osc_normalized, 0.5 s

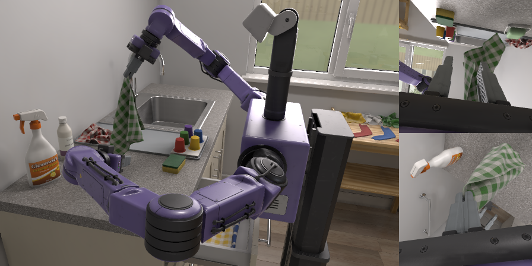R 536 -77 1288, 48 29 -83, -71 -43 -56, 2. L 487 124 1081, -1 -91 -40, 100 -2 0, 40. Base. Camera 93 903 1555, 18 -90 -41, -98 -21 4

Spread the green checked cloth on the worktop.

[0.022, 0.046, 0.003, 0.004, -0.004, 0.528, 0.93, 0.033, -0.078, 0.002, -0.104, 0.011, -0.003, 0.16, 0.000, 0.000, 0.000]
